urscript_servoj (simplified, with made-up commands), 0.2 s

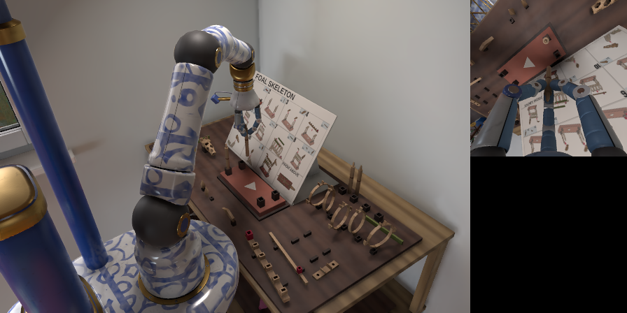R joints -28 36 7 81 -5 64 19, 509 283 209, 0 -1 -100, 96 29 0, 6, tips 0 -12 146, 9 5 146, -9 5 146. Torso joints 508. Base. Camera -136 -531 833, 48 66 -57, 78 -62 -6
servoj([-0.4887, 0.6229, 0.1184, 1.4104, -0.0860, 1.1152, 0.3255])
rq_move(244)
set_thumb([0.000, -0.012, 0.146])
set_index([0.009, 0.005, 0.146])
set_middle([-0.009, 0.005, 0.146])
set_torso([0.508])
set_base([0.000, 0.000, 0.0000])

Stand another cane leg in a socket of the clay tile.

servoj([-0.5402, 0.7062, 0.1117, 1.3513, -0.0908, 1.0914, 0.3962])
rq_move(255)
set_thumb([0.000, 0.000, 0.140])
set_index([-0.007, -0.004, 0.136])
set_middle([0.007, -0.004, 0.136])
